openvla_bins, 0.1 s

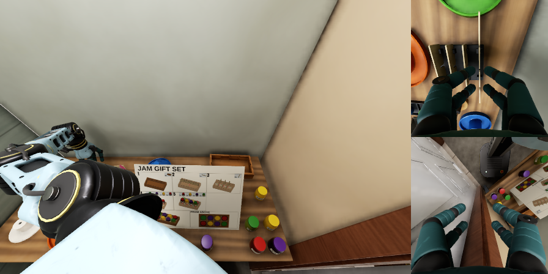R 310 197 100, 0 71 71, -77 -45 45, 45, tips 19 -31 131, 19 30 131, -19 30 131, -19 -30 131. L -573 134 723, 0 71 71, -11 -70 70, 14, tips 19 15 131, 19 -15 131, -19 -15 131, -19 15 131. Base. Head 40 45. Camera 707, 0 -71 -71

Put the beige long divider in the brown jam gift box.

128 128 128 128 128 128 103 128 128 128 128 128 128 128 128 128 128 128 128 128 130 130 128 127 127 31 128 128 128 128 128 128 128 128 128 128 128 128 128 128 128 128 128
